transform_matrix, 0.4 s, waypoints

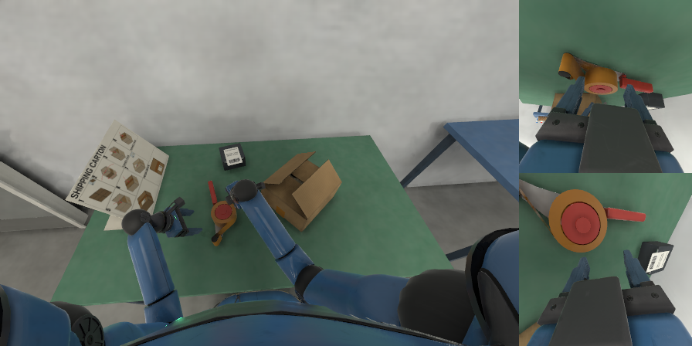R 521 73 115, 43 26 -86, 73 46 50, 65. L 430 229 101, 33 -46 -83, 88 46 9, 74. Base. Camera 104 -5 818, 61 -5 -79, -7 -100 0
right matrix: -0.528 0.732 0.431 0.521 0.849 0.458 0.262 0.073 -0.006 0.504 -0.864 0.115; gripper: 0.065
left matrix: -0.340 0.882 0.326 0.430 0.757 0.463 -0.461 0.229 -0.558 0.090 -0.825 0.101; gripper: 0.074
base: 0.000 0.000 0.000

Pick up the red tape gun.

right matrix: -0.918 0.230 0.323 0.550 0.288 0.947 0.144 0.133 -0.272 0.225 -0.936 0.111
left matrix: -0.340 0.881 0.328 0.430 0.760 0.464 -0.456 0.229 -0.554 0.094 -0.827 0.101
